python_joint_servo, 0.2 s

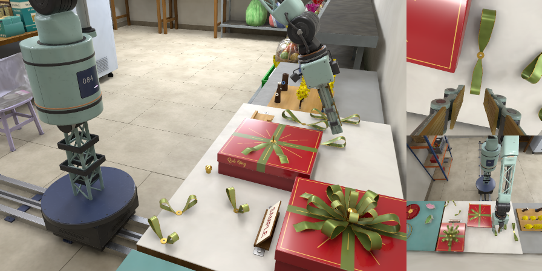R joints 1 66 67 6 22 -10, 1158 -3 90, 43 3 -90, -8 100 -1, 41. Torso joints 227. Base. Camera 1130 -1101 600, -33 81 -48, 93 38 -1
arm.servo_j([0.013, 1.144, 1.178, 0.098, 0.382, -0.181])
arm.gripper.move(0.041)
torso.move(0.227)
base.move(0.000, 0.000, 0.000)

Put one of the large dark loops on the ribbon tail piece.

arm.servo_j([0.013, 1.162, 1.159, 0.097, 0.383, -0.179])
arm.gripper.move(0.036)
